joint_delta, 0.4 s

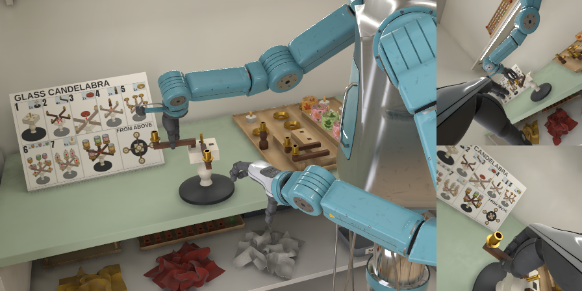R joints 56 -3 -44 52 -7 -105 104, 583 -157 167, 7 -3 -100, 27 -96 5, 8, tips 15 33 124, 19 56 126, 4 58 125. L joints -24 29 -13 133 45 -32 -27, 325 113 173, 39 -37 -84, -62 57 -54, 96, tips 15 12 123, 21 -106 124, 4 -106 125. Torso joints 418. Base. Camera 171 1050 763, 21 -87 -44, -98 -19 -8

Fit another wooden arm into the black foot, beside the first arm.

R519501463464546511513492t504525490i501482492m500491496 L499500500501499500500500 B500500500
